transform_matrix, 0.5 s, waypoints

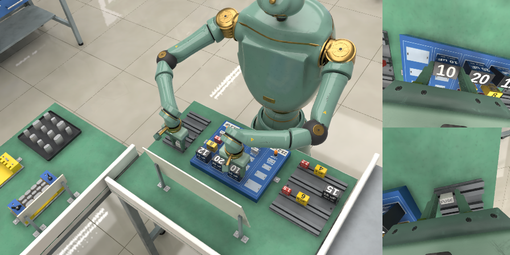R 533 -242 30, -1 0 -100, -6 -100 0, 40. L 545 57 76, -1 0 -100, -6 -100 0, 56. Base. Camera 1229 506 1333, -47 -44 -76, -57 81 -12
right matrix: 0.998 -0.057 -0.009 0.533 -0.057 -0.998 0.004 -0.242 -0.009 -0.003 -1.000 0.030; gripper: 0.040
left matrix: 0.998 -0.059 -0.014 0.545 -0.059 -0.998 0.001 0.057 -0.014 0.000 -1.000 0.076; gripper: 0.056
base: 0.000 0.000 0.000

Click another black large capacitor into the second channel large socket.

right matrix: 0.999 -0.048 -0.011 0.532 -0.048 -0.999 -0.006 -0.243 -0.011 0.006 -1.000 0.030
left matrix: 0.998 -0.055 -0.009 0.544 -0.055 -0.998 -0.008 0.057 -0.009 0.008 -1.000 0.059; gripper: 0.046
